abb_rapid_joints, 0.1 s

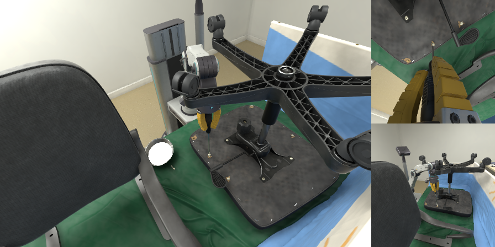R joints 25 26 49 99 -94, 470 -192 1007, 11 -5 -99, 93 -36 12, 16. Torso joints 262. Camera 837 -494 1549, -59 33 -74, 56 82 -9
MoveAbsJ [25.1,26.1,48.7,98.6,-93.8], vmax, fine, tool0;
g_MoveTo 16.1;
Set_torso [262.4];

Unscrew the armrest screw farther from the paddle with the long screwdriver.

MoveAbsJ [25.1,26.4,48.0,99.2,-66.6], vmax, fine, tool0;
g_MoveTo 4.3;
